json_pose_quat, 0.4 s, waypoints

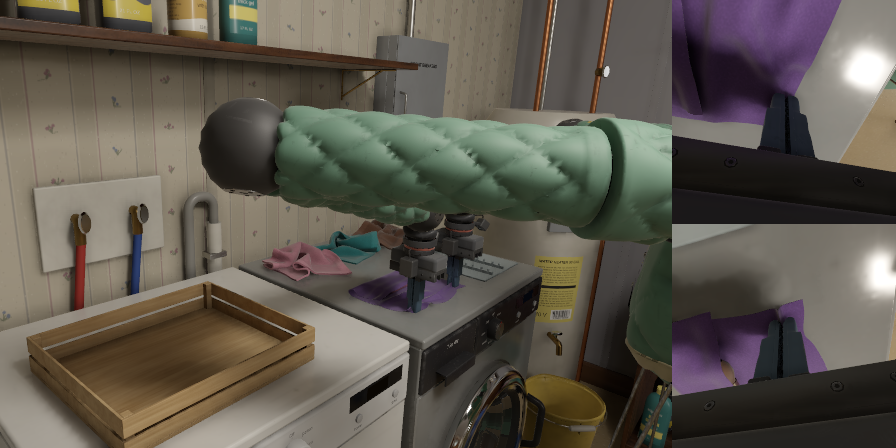R 576 -101 13, 0 0 -100, -100 1 0, 2. L 561 91 13, 0 0 -100, -100 1 0, 2. Base. Camera 35 944 449, 64 -72 -26, -74 -67 4
{"right": {"position": [0.576, -0.101, 0.013], "rotation": [0.001, -0.704, 0.710, -0.002], "gripper": 0.002}, "left": {"position": [0.561, 0.091, 0.013], "rotation": [0.000, -0.704, 0.710, 0.002], "gripper": 0.002}, "base": [0.000, 0.000, 0.000]}

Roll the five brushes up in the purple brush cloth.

{"right": {"position": [0.581, -0.102, 0.025], "rotation": [-0.008, -0.704, 0.710, 0.007], "gripper": 0.000}, "left": {"position": [0.565, 0.092, 0.026], "rotation": [-0.008, -0.704, 0.710, 0.011], "gripper": 0.000}}
